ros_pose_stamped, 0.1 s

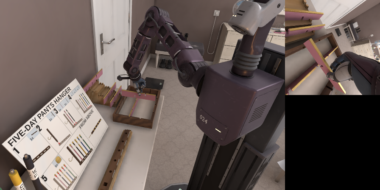R 76 -521 863, -12 37 -92, -61 -76 -23, 0, tips 13 32 105, 17 46 103, 4 45 102, -8 34 56, -18 33 50. Base. Camera 585 283 1467, -46 -70 -54, -85 52 6
pose: {position: {x: 0.0765, y: -0.5208, z: 0.8632}, orientation: {x: -0.931, y: 0.305, z: 0.119, w: 0.160}}
gripper: {position: 0.0004}
thumb: {thumb_x: 0.0134, thumb_y: 0.0324, thumb_z: 0.1047}
index: {index_x: 0.0175, index_y: 0.0461, index_z: 0.1030}
middle: {middle_x: 0.0036, middle_y: 0.0447, middle_z: 0.1017}
ring: {ring_x: -0.0084, ring_y: 0.0337, ring_z: 0.0558}
little: {little_x: -0.0183, little_y: 0.0328, little_z: 0.0504}
base: {forward: 0.0000, left: 0.0000, turn_left: 0.000}

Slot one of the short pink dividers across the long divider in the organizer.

pose: {position: {x: 0.0730, y: -0.5157, z: 0.8518}, orientation: {x: -0.921, y: 0.334, z: 0.114, w: 0.163}}
gripper: {position: 0.0001}
thumb: {thumb_x: 0.0141, thumb_y: 0.0429, thumb_z: 0.1010}
index: {index_x: 0.0178, index_y: 0.0413, index_z: 0.1012}
middle: {middle_x: 0.0033, middle_y: 0.0402, middle_z: 0.0992}
ring: {ring_x: -0.0085, ring_y: 0.0334, ring_z: 0.0554}
little: {little_x: -0.0180, little_y: 0.0321, little_z: 0.0499}
